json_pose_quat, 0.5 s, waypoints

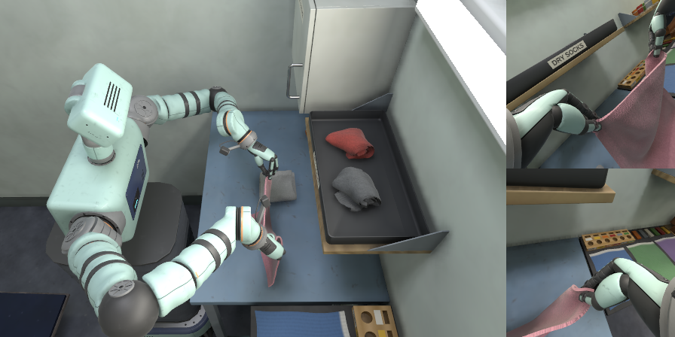R 501 -169 238, 8 55 -83, 66 -65 -37, 0, tips 13 31 104, 18 41 105, 3 38 105. L 491 64 239, 16 -32 -93, -92 28 -26, 0, tips 13 -35 105, 18 -42 106, 2 -39 106. Base. Camera 464 -589 1072, -2 63 -77, 100 0 -2
{"right": {"position": [0.501, -0.169, 0.238], "rotation": [0.257, -0.899, -0.327, -0.137], "gripper": 0.000, "thumb": [0.013, 0.031, 0.104], "index": [0.018, 0.041, 0.105], "middle": [0.003, 0.038, 0.105]}, "left": {"position": [0.491, 0.064, 0.239], "rotation": [0.027, 0.571, -0.800, 0.182], "gripper": 0.000, "thumb": [0.013, -0.035, 0.105], "index": [0.018, -0.042, 0.106], "middle": [0.002, -0.039, 0.106]}, "base": [0.000, 0.000, 0.000]}

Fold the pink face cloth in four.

{"right": {"position": [0.535, -0.168, 0.216], "rotation": [0.241, -0.900, -0.320, -0.173], "thumb": [0.016, 0.057, 0.092], "index": [0.016, 0.023, 0.096], "middle": [0.005, 0.029, 0.100]}, "left": {"position": [0.526, 0.065, 0.219], "rotation": [0.021, 0.578, -0.798, 0.171], "thumb": [0.016, -0.065, 0.090], "index": [0.015, -0.023, 0.096], "middle": [0.005, -0.029, 0.100]}}
